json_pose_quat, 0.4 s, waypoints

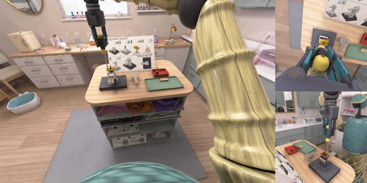R 771 156 305, -1 0 -100, 0 -100 0, 31. Base. Camera 132 -34 463, 76 -2 -65, -4 -100 -2
{"arm": {"position": [0.771, 0.156, 0.305], "rotation": [0.001, 1.000, 0.002, -0.004], "gripper": 0.031}, "base": [0.000, 0.000, 0.000]}

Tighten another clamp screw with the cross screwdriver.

{"arm": {"position": [0.772, 0.158, 0.305], "rotation": [-0.002, 0.906, 0.424, 0.000], "gripper": 0.021}}
